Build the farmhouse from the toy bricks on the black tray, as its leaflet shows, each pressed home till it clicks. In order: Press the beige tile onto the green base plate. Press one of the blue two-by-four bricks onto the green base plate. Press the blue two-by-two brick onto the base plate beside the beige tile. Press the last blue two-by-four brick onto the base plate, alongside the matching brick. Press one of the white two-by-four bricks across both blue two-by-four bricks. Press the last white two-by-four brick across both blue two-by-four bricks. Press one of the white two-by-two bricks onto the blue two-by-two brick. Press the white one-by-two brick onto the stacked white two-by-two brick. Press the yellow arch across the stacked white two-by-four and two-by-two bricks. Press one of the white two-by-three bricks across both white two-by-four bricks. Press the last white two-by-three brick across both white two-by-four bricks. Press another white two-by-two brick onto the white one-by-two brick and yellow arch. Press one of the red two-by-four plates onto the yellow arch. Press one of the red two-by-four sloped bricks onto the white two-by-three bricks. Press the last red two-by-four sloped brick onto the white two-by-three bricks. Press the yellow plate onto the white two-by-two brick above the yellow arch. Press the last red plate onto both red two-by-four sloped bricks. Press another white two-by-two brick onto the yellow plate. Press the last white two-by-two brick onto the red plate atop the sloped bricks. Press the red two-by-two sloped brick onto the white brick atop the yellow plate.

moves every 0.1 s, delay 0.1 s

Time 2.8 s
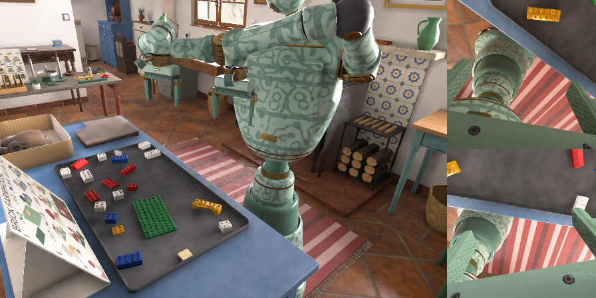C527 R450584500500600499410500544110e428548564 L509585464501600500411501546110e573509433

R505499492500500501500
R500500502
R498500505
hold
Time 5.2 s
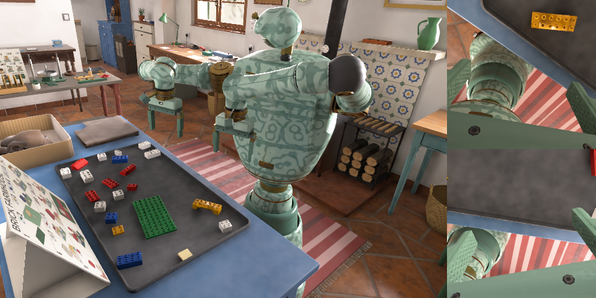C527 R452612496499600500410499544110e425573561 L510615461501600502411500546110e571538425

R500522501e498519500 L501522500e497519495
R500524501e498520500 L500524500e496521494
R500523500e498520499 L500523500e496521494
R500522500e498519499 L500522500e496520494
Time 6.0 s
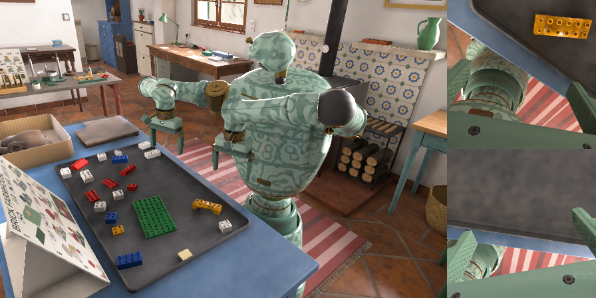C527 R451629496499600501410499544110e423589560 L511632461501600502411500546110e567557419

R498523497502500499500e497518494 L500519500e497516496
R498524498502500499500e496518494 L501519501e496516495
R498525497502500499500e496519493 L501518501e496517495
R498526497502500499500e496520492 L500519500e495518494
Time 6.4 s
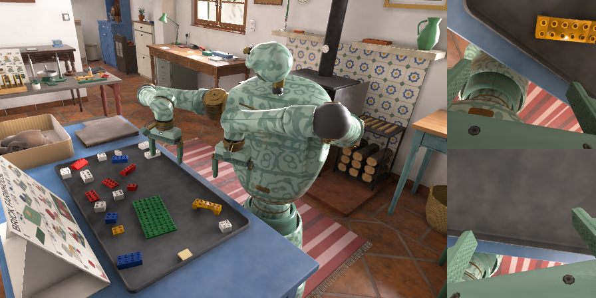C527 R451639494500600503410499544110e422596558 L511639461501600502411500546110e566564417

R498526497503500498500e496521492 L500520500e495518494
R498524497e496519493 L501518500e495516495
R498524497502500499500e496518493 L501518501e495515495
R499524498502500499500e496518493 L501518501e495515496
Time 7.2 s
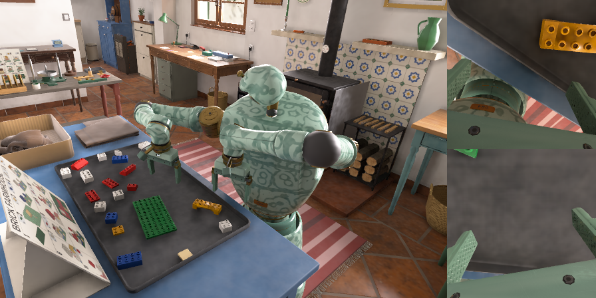C527 R449657491504599510410499544110e419614552 L511652461501600501411500546110e561581412

hold
hold
hold
hold
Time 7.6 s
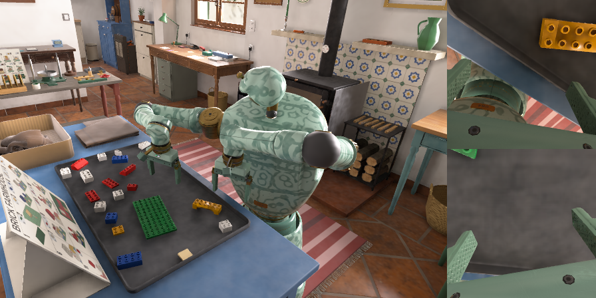C527 R449657491504599510410499544110e419614552 L511652461501600501411500546110e561581412

R502500494500497500500 L503494494500499500500
R505499485499494500460 L506484486500497500500
R509498470499488500460 L510477473500494500500
R513497457499483500460e487513438 L514473461500491500500
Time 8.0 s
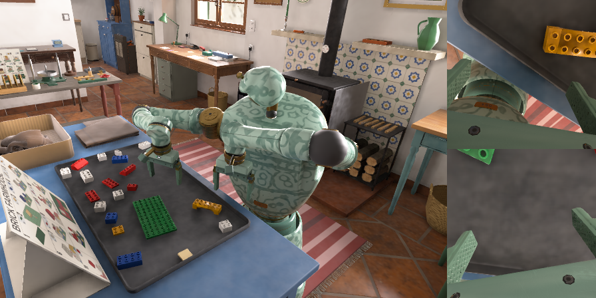C527 R451656487503599509408499538110e417616547 L512648457501600501410500543110e564579410

R516497447498480500500e491501431 L517470452500490500500
R518496443497480501500e497490432 L518468448500489500500
R518497441497480501500e503489434 L518468447499489500500
R518498441497480500464e509490438 L519471447499490500500
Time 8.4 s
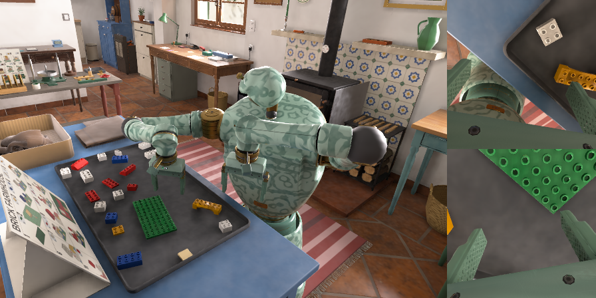C527 R459654464500600508400499510072e415619519 L520634436500600501404500528110e583574406

R518500441497480499500e513496442 L519476446499490500500
R518501441497480499500e518502444 L519481446499490500500
R518502441497479500500e522501448 L518486446500490499500
R518502441497479500500e526501451 L518490446500489499500
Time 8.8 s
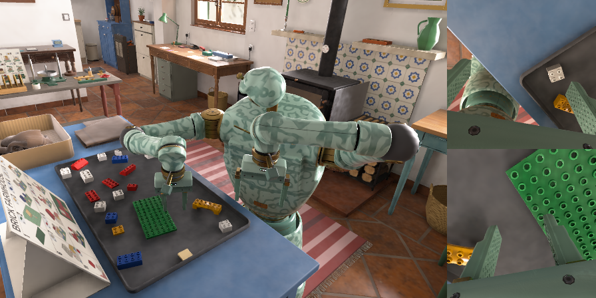C527 R467654439499600506402500480050e421618493 L529624414500600501401499514110e600571405

R518503441497480499500 L519494447499489500500
R517505443497480499500 L518498447499490500500
R515506450497482499500 L516501453499491500500
R512506460497484499500e526504473 L513503462499492499500
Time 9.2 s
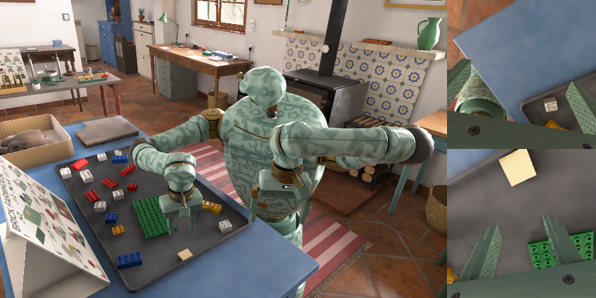C527 R476655415499600503413500452050e435620473 L538622391499600502400499499110e609572405

R508506472497488499500 L509504474498494499500
R504506483498493499500 L505505485498496500500
R502505493 L503504494499498500500
R501503498499499500500 L501502498
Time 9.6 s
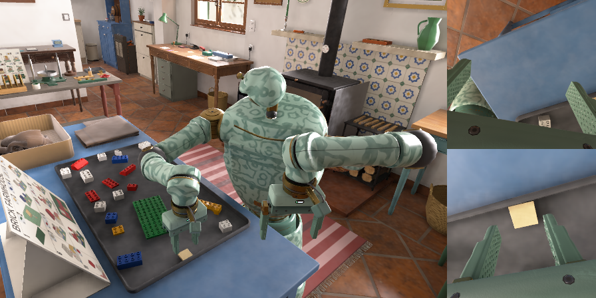C527 R480657404500600501421501439050e445623464 L542623381500600500400500491110e611574404

hold
hold
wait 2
R499501501 L500501501
L500502502
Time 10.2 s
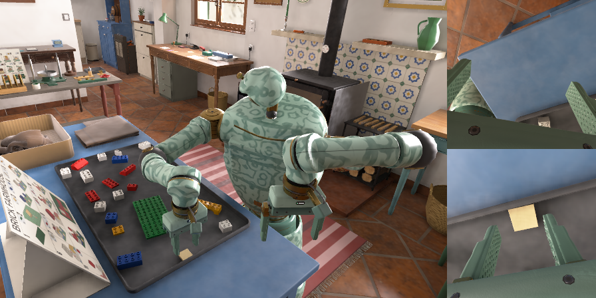C527 R480657404500600501421500439050e445624464 L541623381500600500400500491110e611574404

R500501501
hold
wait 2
R500505499
R499509498
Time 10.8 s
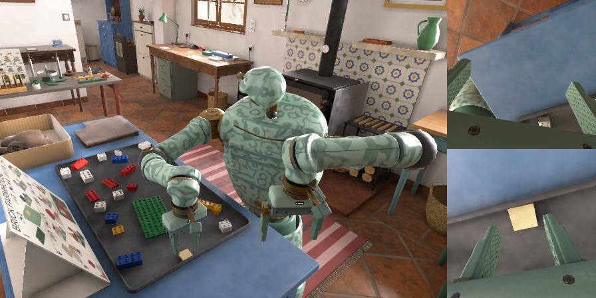C527 R479657404500600501421500439050e445624465 L541623382500600500400500491110e611574404

R500512499
R500513500
R500511501
R500507501
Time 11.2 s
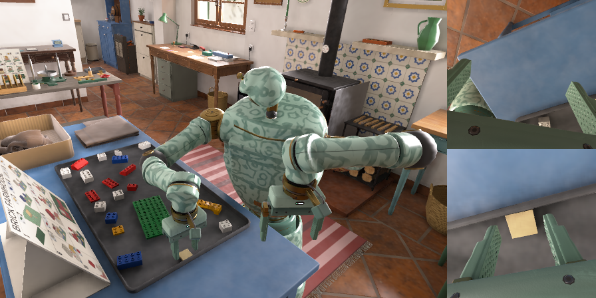C527 R479662403500600501421500439050e446627465 L541624382500600500400500491110e611574404

R501505501
R500503500499500500460
R500501500499500500460
R500500500500500500465
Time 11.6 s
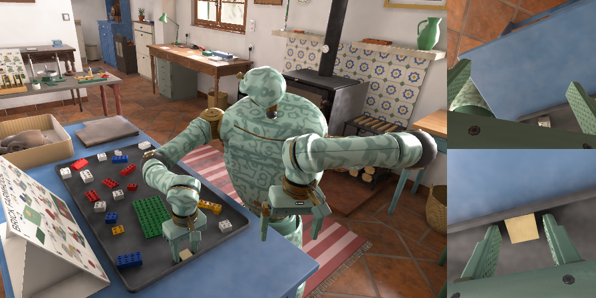C527 R479664403500600500421500439030e446629465 L541623382500600500400500491110e611574404

hold
R500500501
R500493501
R500486501500499500500
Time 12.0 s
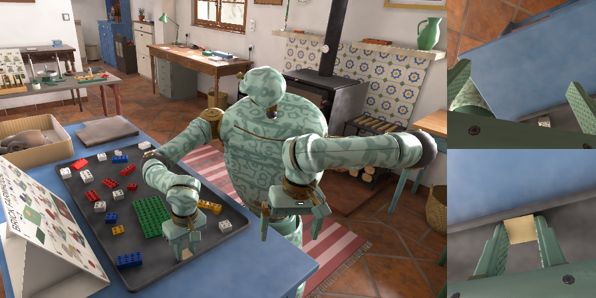C527 R479663403500600500421500439031e446629465 L541624381500600500400500491110e611574404

R499484505500496500500
R496487511500491500500
R490489520500483500500
R486491529500475500500e477491521
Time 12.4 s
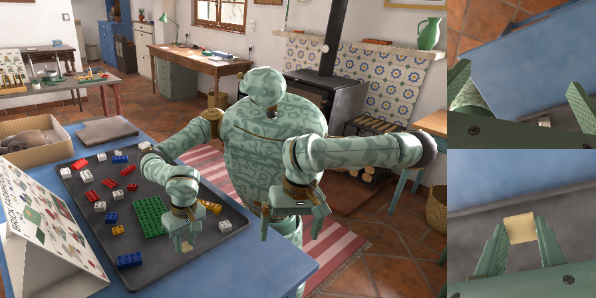C527 R478657406500600500425500433031e443624466 L541624382500600500400500491110e611574404

R484493535500472500500e473489527
R482495539501471500500e473488531
R482496540501471500500e474487534
R482497540501470500500e477490535
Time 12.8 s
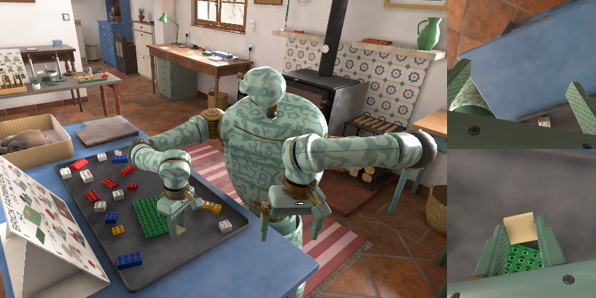C527 R471654419500600499457499410031e432622477 L541624382500600500400500491110e611574404

R481499540501470501500e479492536
R481500540501471501500e481495537
R481501539501471500500e483494539
R482503538501471500500
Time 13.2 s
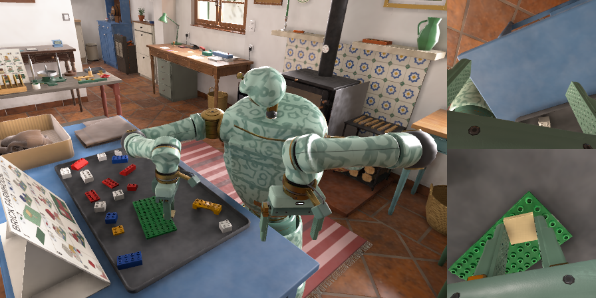C527 R462653436500600499499499400031e422621492 L541624382500600500400500491110e611574404

R484504534501473500500
R487504528501477500500e493497530
R491505519501483500500e495495522
R494505512500490500500
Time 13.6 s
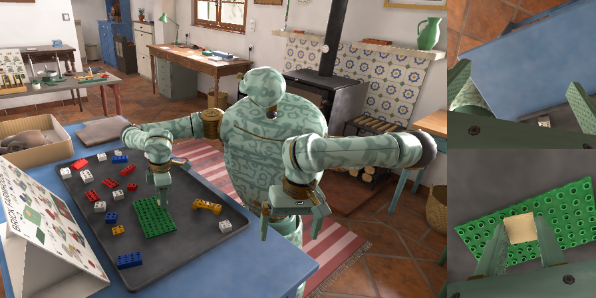C527 R454654450500600500540500408031e416621510 L541623382500600500400500491110e611574404

R497504506500495500500
hold
hold
hold
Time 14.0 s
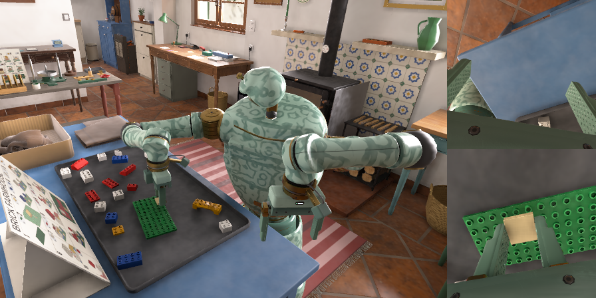C527 R453655452500600500546500411031e416622512 L541623382500600500400500491110e611574404

R501505499501500500500
R501509499502500500500
R501513499502500500500
R501515500
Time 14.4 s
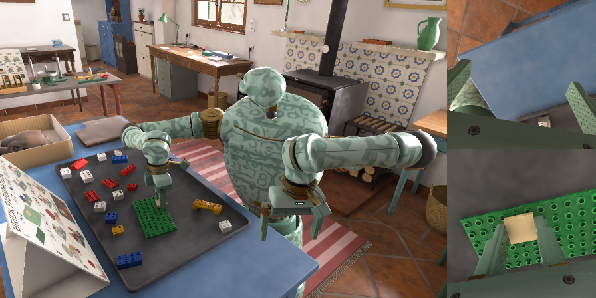C527 R453657452500600502546502411031e416622511 L541624382500600500400500491110e611574404

R500513500
R500508500
R500505501
R501504501
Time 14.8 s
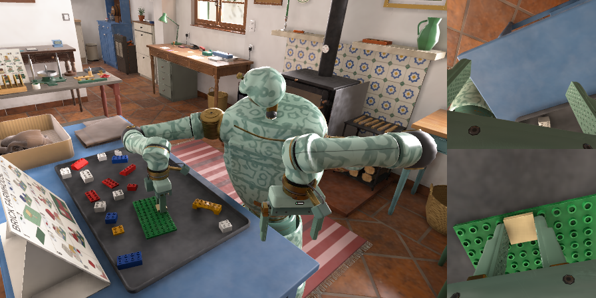C527 R453661452500600502546502411031e417625511 L541623382500600500400500491110e611574404

R500504501
R500506501
R500507501
L500501500
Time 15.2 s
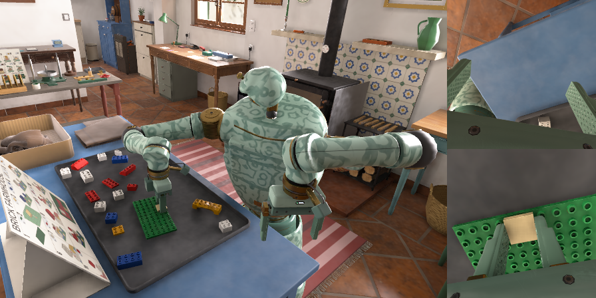C527 R453661452500600501546501411031e417626511 L541623382500600500400500491110e611574404

R500505501
R500503501
hold
hold
R501499501
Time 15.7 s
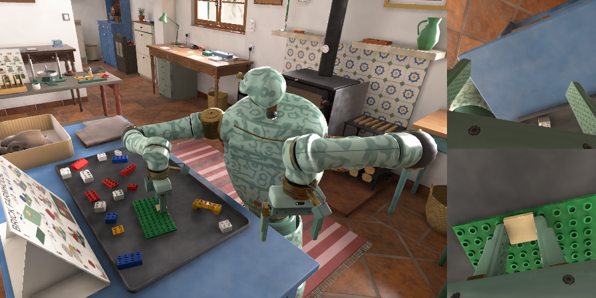C527 R453661452500600502546501411031e417626511 L541624381500600500400500491110e611574404

R501496501
R500496501
hold
hold
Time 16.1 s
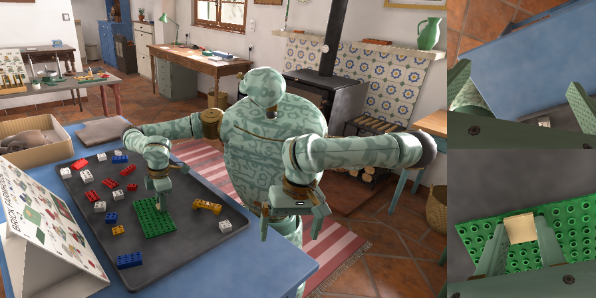C527 R453660452500600502546502411031e416624511 L541623381500600500400500491110e611574404

R500501500
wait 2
R501503500
R501506499
R500506500
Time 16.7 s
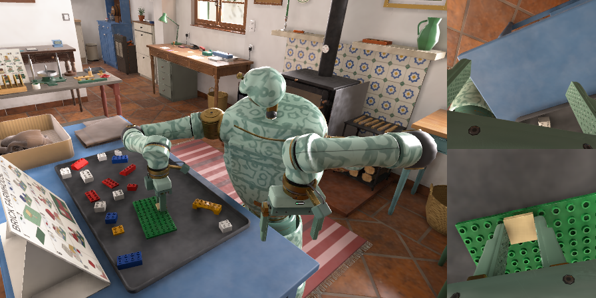C527 R453660452500600502546502411031e417625511 L541623382500600500400500491110e611574404

R500504501
R500503501
R499503501501500500500
hold
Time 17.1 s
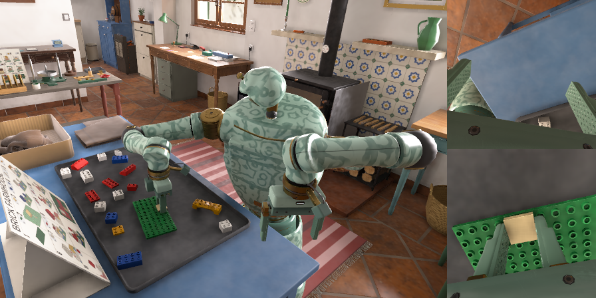C527 R453661452500600502546501411031e417626511 L541623382500600500400500491110e611574404

R499503500
R500503500
hold
R501503500
R501503501
hold
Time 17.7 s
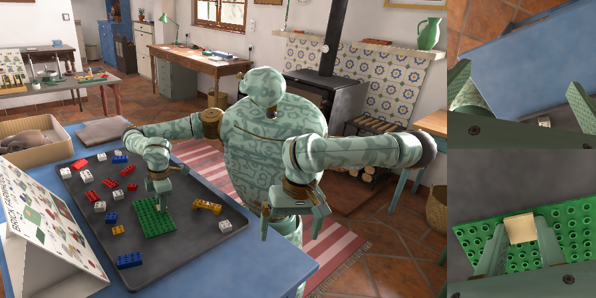C527 R453661452500600502546502411031e417625510 L541623382500600500400500491110e611574404

R500503501
R500504501
R500506501
R500507501
hold
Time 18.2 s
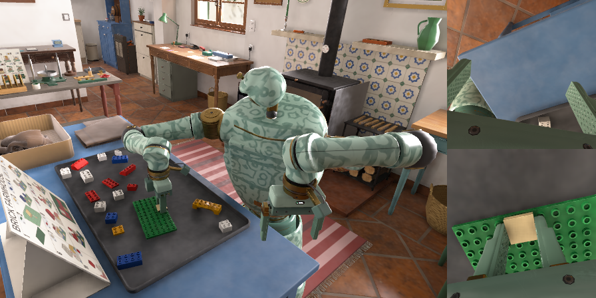C527 R453661452500600502546501411031e417626511 L541623382500600500400500491110e611574404

R500505501
R500503501
hold
hold
R500499501
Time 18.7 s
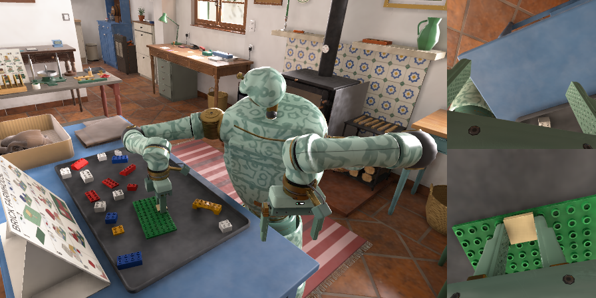C527 R453661452500600502546502411031e417625511 L541624381500600500400500491110e611574404

R500495501
R500495500
hold
hold
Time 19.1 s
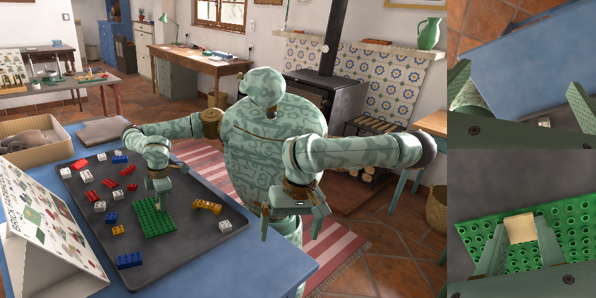C527 R453660452500600503546502411031e416624510 L541623382500600500400500491110e611574404

hold
R501504501
R501507501500499500500
R500506501
R500504501
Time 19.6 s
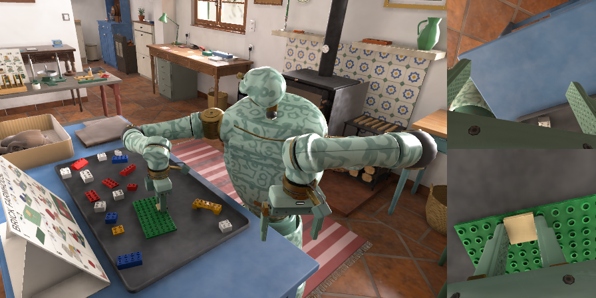C527 R453661452500600503547502412031e417625510 L541623382500600500400500491110e611574404

R500503501
hold
R499503501
R499503500
R500503500
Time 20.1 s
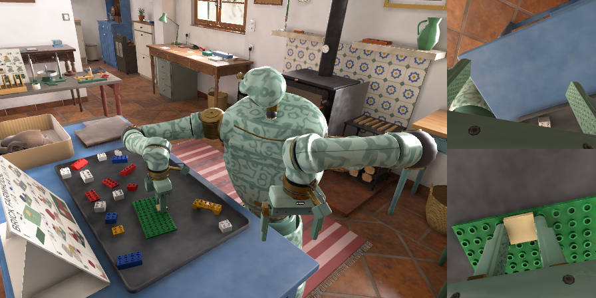C527 R453661452501600502547502412031e417625511 L541623382500600500400500491110e611574404

hold
R501503500
R501503501
hold
R500503501
R500504501
R500505501
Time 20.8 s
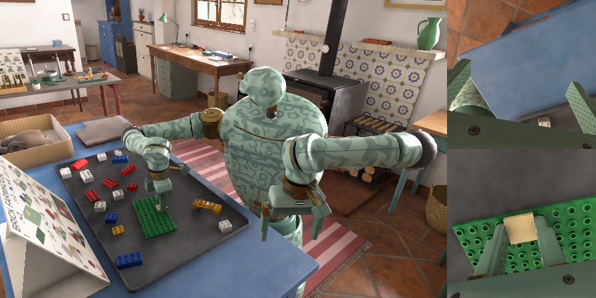C527 R453661452500600502547502412031e417625511 L541623382500600500400500491110e611574404

R500507501
hold
R500505501
R500503501
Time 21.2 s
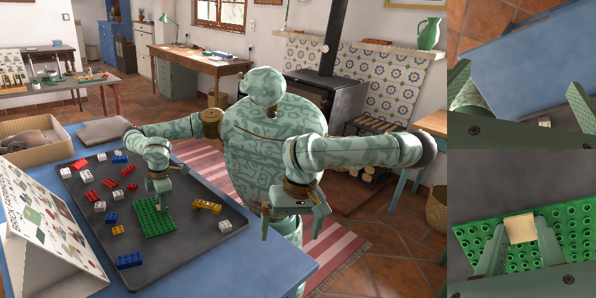C527 R453661452500600502547501412031e417626511 L542623382500600500400500491110e611574404

R500502501
hold
hold
R500498500
R500495501
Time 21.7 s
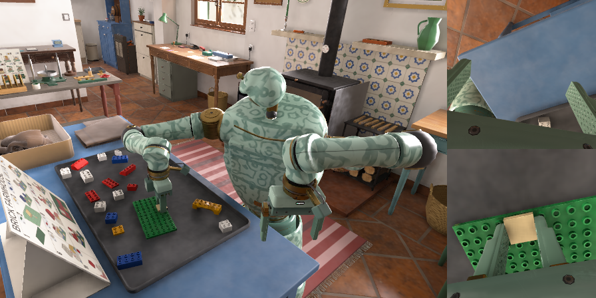C527 R453661452500600502547502412031e417625511 L541623382500600500400500491110e611574404

R500496501
hold
hold
hold
R501504500
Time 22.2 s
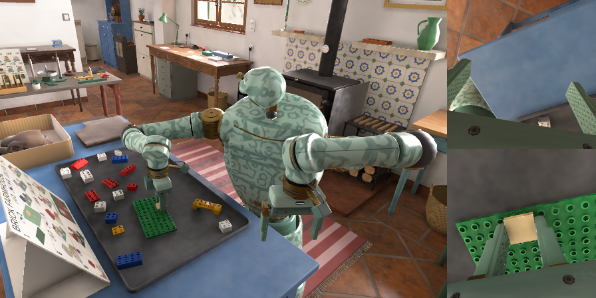C527 R453660452500600503547502412031e416624510 L541623381500600500400500491110e611574404

R501506500
R500506500
R500504501
R500503502
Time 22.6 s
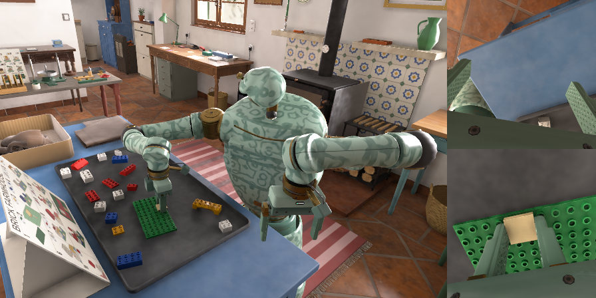C527 R453661452500600503547502412031e417625510 L541623381500600500400500491110e611574404

hold
R500503501
R499503500
R500503500
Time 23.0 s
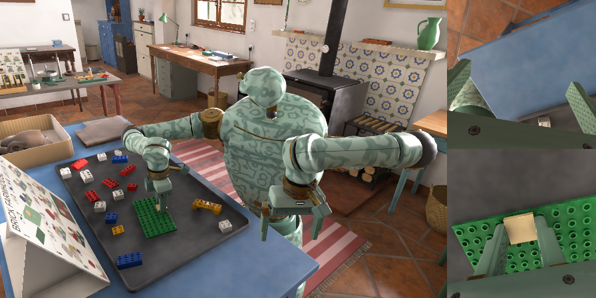C527 R453661452500600502547502412031e417625511 L541623382500600500400500491110e611574404

R501503500
hold
R501503501
hold
R500503501
R500504501
R500505501
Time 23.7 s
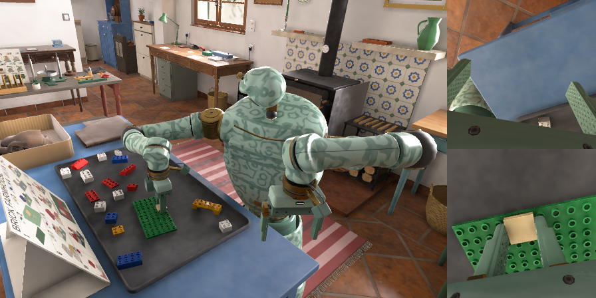C527 R453661452500600502547502412031e417625511 L541623382500600500400500491110e611574404

R500506501
R500507501
R500505501
R500503501
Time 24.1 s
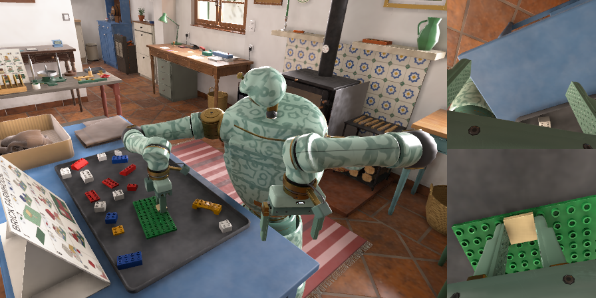C527 R453661452500600502547501412031e417625511 L542623382500600500400500491110e611574404

R500502501
hold
hold
R500498501
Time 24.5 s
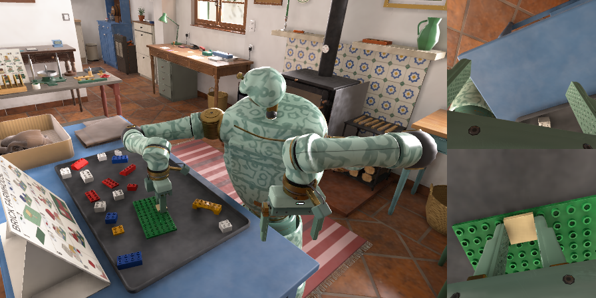C527 R453661452500600502547502412031e417625511 L541623382500600500400500491110e611574404

R500495501
R501496500
hold
hold
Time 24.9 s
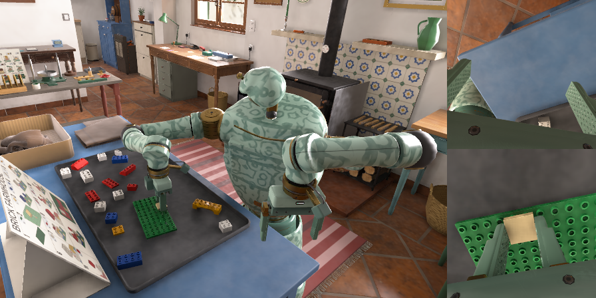C527 R453660452500600503547502412031e416624510 L541623381500600500400500491110e611574404

hold
R500504501
R500506501
R500506501
R500504501
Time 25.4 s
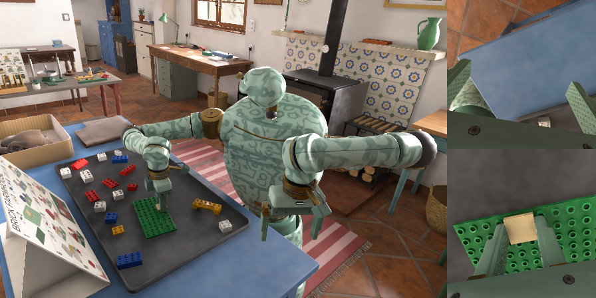C527 R453661452500600503547502412031e416624511 L541623382500600500400500491110e611574404

R500503501
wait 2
R499503500
R500503499
R501503499
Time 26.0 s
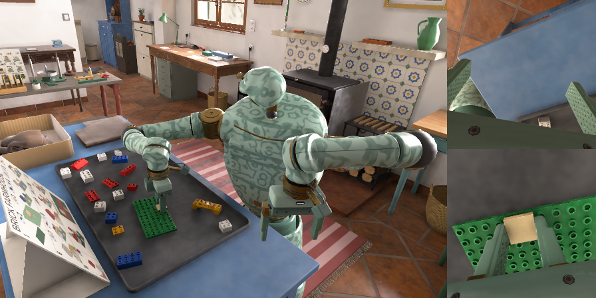C527 R453661452501600503547502412031e416625511 L541623382500600500400500491110e611574404

R501503500
R501503501
hold
R500503501
R500504501
R500505500
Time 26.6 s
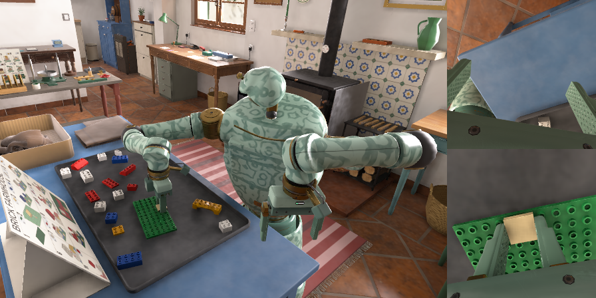C527 R453661452500600502547502412031e416625511 L541623382500600500400500491110e611574404

R500506500
R500507500
R500505501e501502498
R500503501
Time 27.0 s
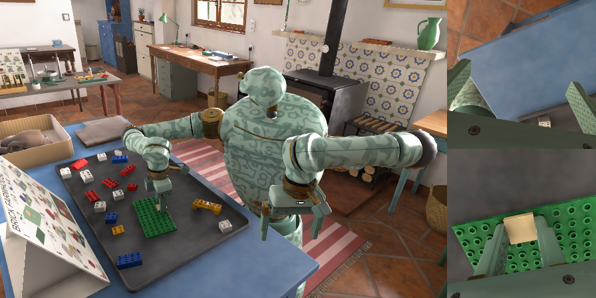C527 R453661452500600502547501412031e417625511 L541623382500600500400500491110e611574404

R501502501
hold
hold
R500502500500500499510
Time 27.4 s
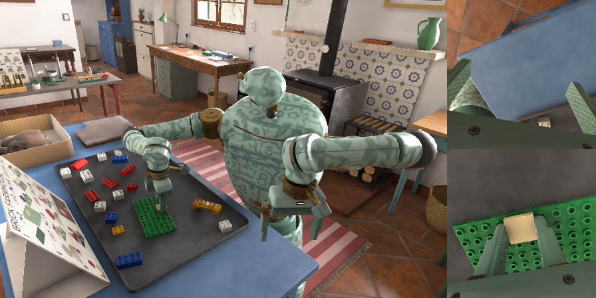C527 R453661452500600502547502412031e417626511 L541623381500600500400500491110e611574404

R500502500500500499508
hold
hold
R501499501
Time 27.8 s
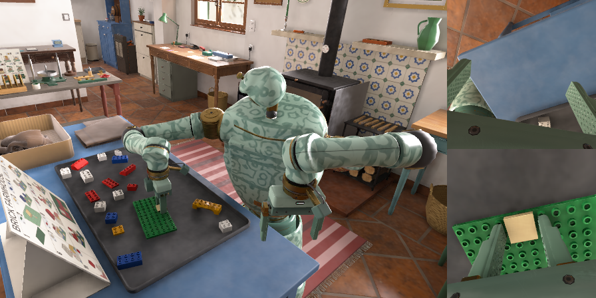C527 R453661452501600502547502412038e417626511 L541623382500600500400500491110e611574404

R501494501
R500492501
R500495500
R500499500500500500473
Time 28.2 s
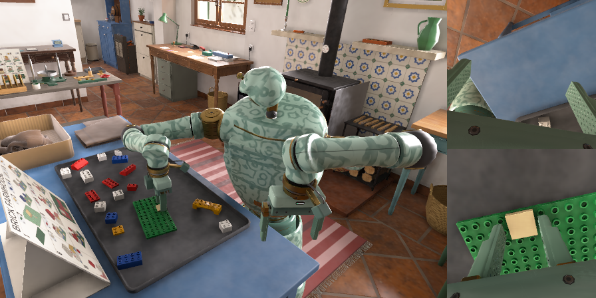C527 R453659452501600502547502412039e417624511 L541623382500600500400500491110e611574404

R500501501
R501502502
R501503501
R500505500
